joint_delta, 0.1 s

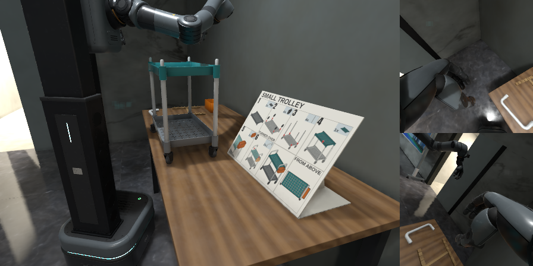R joints -23 68 50 104 132 -88 -54, 390 -451 488, 21 37 -91, 45 78 42, 50, tips 17 13 123, 27 80 125, 6 80 125, -13 40 66. L joints 61 57 -41 122 69 -97 98, 538 88 483, -16 -36 -92, -88 -37 30, 28, tips 17 -25 124, 26 -69 125, 6 -69 124, -13 -41 66. Torso joints 756. Base. Camera -934 -708 413, 92 17 -35, 18 -98 0

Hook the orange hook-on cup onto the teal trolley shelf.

R503503496497500500499499t500500500i500500500m500500500r500501499 L501499499497500500499499t500500500i500501500m500500500r500500499 B545500500
